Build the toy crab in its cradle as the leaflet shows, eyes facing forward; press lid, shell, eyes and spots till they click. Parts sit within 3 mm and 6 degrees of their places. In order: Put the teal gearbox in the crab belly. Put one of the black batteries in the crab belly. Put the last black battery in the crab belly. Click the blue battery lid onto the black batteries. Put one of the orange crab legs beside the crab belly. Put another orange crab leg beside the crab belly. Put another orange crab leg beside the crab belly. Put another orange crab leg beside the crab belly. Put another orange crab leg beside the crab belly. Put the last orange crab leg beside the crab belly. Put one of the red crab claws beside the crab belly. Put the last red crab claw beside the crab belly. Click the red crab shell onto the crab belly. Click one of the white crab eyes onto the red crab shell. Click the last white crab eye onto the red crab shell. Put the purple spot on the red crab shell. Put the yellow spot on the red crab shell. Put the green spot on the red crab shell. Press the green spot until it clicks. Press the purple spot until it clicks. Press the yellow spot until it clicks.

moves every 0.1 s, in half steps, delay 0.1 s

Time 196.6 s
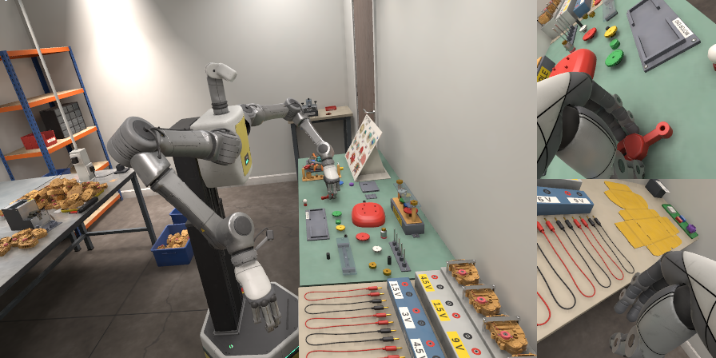C523 R478659413500600500535500406023t515531634i526570636m507570635r489543571e407550463 L554697646500600500487500599029t514476634i526433636m507428636r489457571e518600733

L498498502t502481496i499505498m500508497r500500497
L498490502t501484496i499507498r500500497
L498478502t501484496i499509498m499509497r500500497
L498446512t501484496r500500497
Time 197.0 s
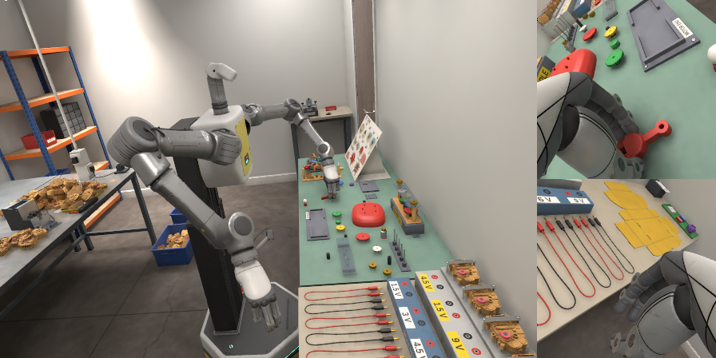C523 R478659413500600500535500406023t515531634i526570636m507570635r489543571e407550463 L554696646500600500487500599026t515472634i526431636m507429635r489457568e518599733

L496414529t501484496r500500497
L491394556500496498500t501483496i498509497m500509497r500499497
L487390585500492498500t501482495r500499497
L483400612500488498500t501482495r500499497
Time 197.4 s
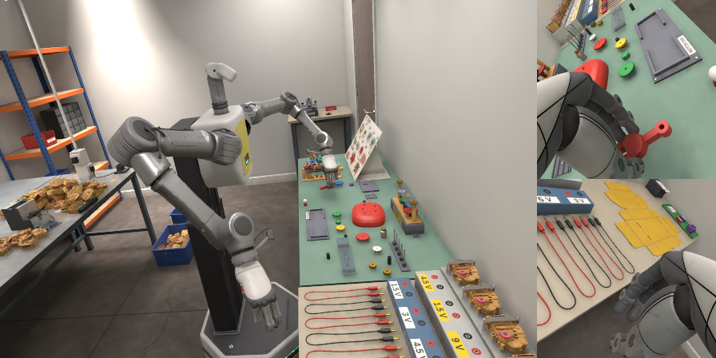C523 R478659413500600500535500406023t515531634i526570636m507570635r489543571e407550463 L553678654501600500485500599025t515472634i526432636m507430636r489456564e507584742

L482416628500484498500t501482495
L483436638499478496500t501482495m499509496r500499498
L484452642501474496500t501482495
L482464645501466496500t501482495r500498499
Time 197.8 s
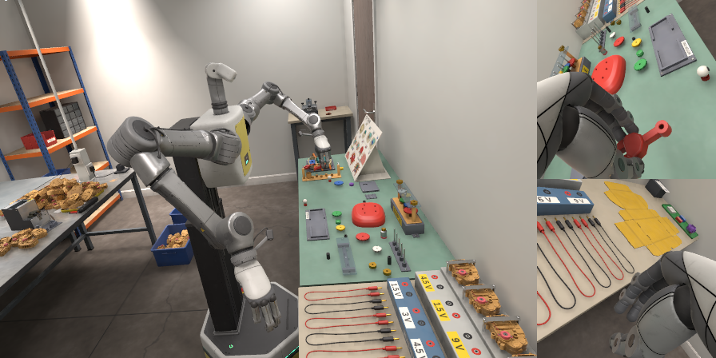C523 R478659413500600500535500406023t515531634i526570636m507570635r489543571e407550463 L550662680504600500473501596025t515472634i525432636m507430635r489455561e482570751

L480472645501458496500t501482496m500509497
L480482645503446495500t501482496
L482490643504438497500t501482496
L482500643504428497500t501482495
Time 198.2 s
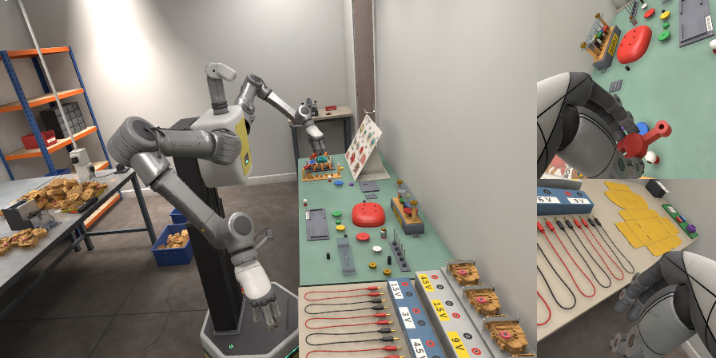C523 R478659413500600500535500406023t515531634i526570636m507570635r489543571e407550462 L547657705506600502448501586025t515472634i525432635m507430635r489453560e467560752

L484508642505420495500t501482495e438472492
L484518640508412497500t501482495
L482524632506406497500t501482495
L481532624506404499500t501482495
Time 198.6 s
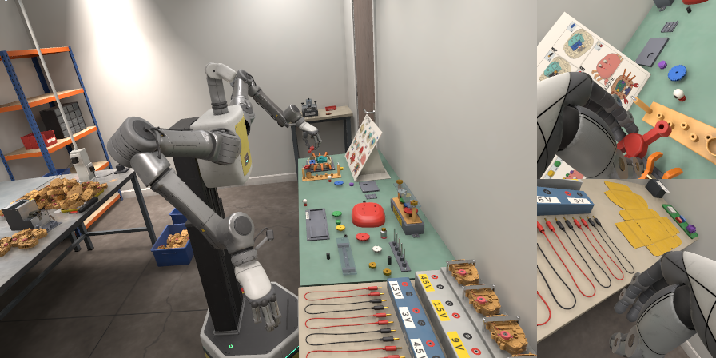C523 R478659413500600500535500406023t515531634i526570636m507570635r489543571e407550462 L544658734505600508411501546025t515472634i525432635m507430635r489453560e454553750

L484534618506404499500t501482495
L488536613508404501500t501482495
L489538609508404501500t500482495e547508505
L492544604506406501500t500482495
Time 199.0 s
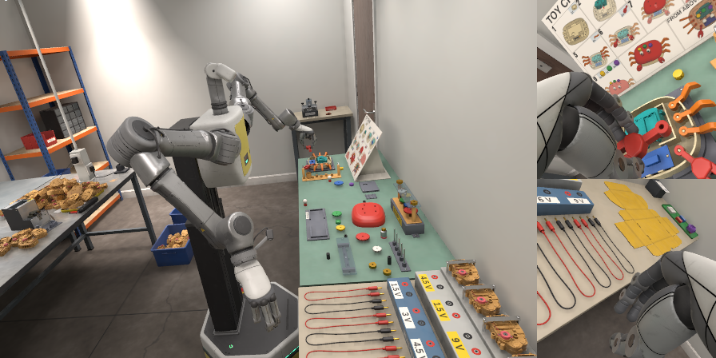C523 R478659413500600500535500406023t515531634i526570636m507570635r489543571e407550462 L540666762497599512404500472025t515472634i525432635m507430635r489453560e454558751

L492552601506408501500t500482495
L495562582506424501500t500482495
L495570559504444501500t500482495
L499558533504468501500t500482495
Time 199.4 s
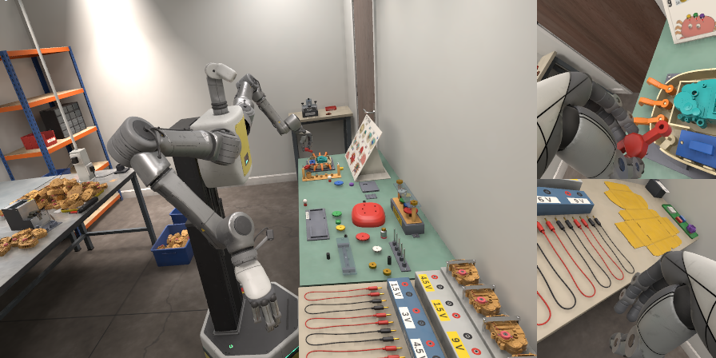C523 R478659413500600500535500406023t515531634i526570636m507570635r489543571e407550462 L538678781489599510435500424025t515472634i525432635m507430635r489453560e469563752

L500536512t500482495
L500514500t500482495
Lt500482495
Lt500482495
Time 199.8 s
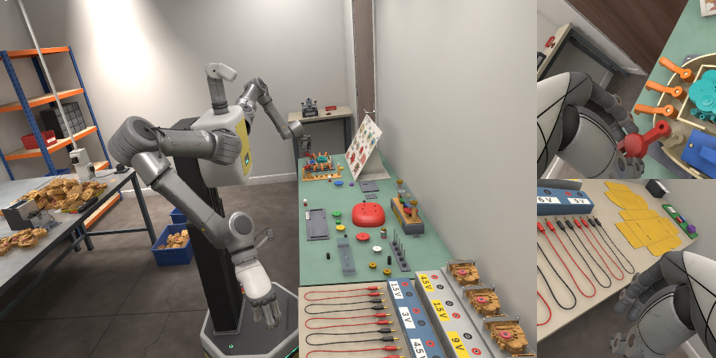C523 R478659414500600500535500406023t515531634i526570636m507570635r489543571e407550463 L538684783488599510443501418025t515472634i525432635m507430635r489453560e473566752

Lt500482495
Lt500482495
Lt500482495
L498500498498500498500t500482495
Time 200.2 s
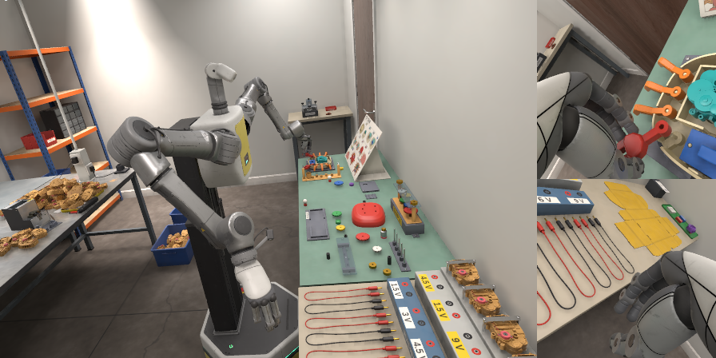C523 R478659413500600500535500406023t515531634i526570636m507570635r489543571e407550462 L538684783488599510443501418025t515472634i525432635m507430635r489453560e474566752

L495504497496504499500t500482495
L495508497496506499500t500482495
L498510498t500482495
L498508498t500482495
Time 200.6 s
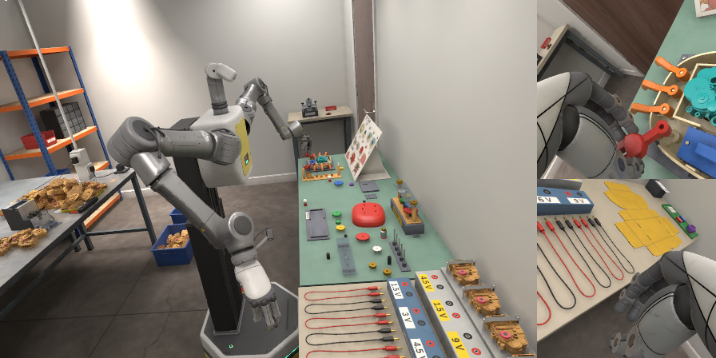C523 R478659413500600500535500406023t515531634i526570636m507570635r489543571e407550463 L538685783489599509441500419025t515472634i525432635m507430635r489453560e473566752

L498506498t499482495
L496504501500500498500t499482495
L497504505497500494500t499482495
L497504507494500491500t499482495i499508498m499510496
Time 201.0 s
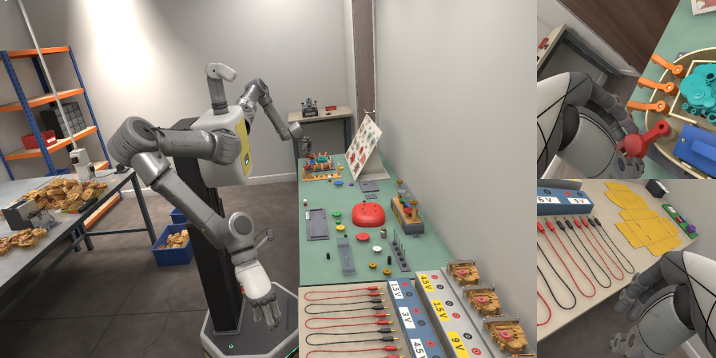C523 R478659413500600500535500406023t515531634i526570636m507570635r489543571e407550462 L538687783489599508440500420025t515472634i525432635m507430635r489453560e474567752

L494508503492500489500t499482495
L494510501492500489500t499482495
L494512503492500489500t499482495
L496512503493500491500t499482495
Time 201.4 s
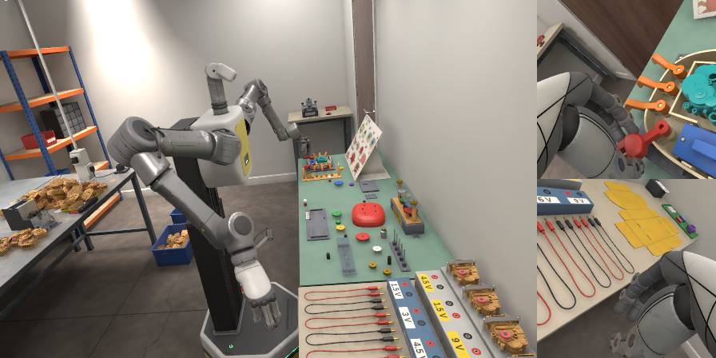C523 R478659413500600500535500406023t515531634i526570636m507570635r489543571e407550463 L537689783496600504440500420025t515472634i526432636m506430635r489453560e473568753

L496510503495500493500t499482495
L496506501495500495500t499482495
L498502500497500496500t499482495
Lt499482495
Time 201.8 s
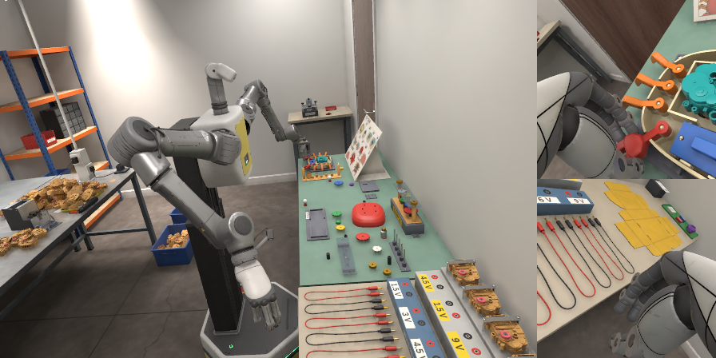C523 R478659413500600500535500406023t515531634i526570636m507570635r489543571e407550462 L537692783501600499440500420025t515473634i526432636m506430635r489453560e473569753

Lt499482495
Lt499482495
Lt499491498i500504499m500505498
L498500498t500499500i500500501m500501500
Lt500501500i500499500m500499500
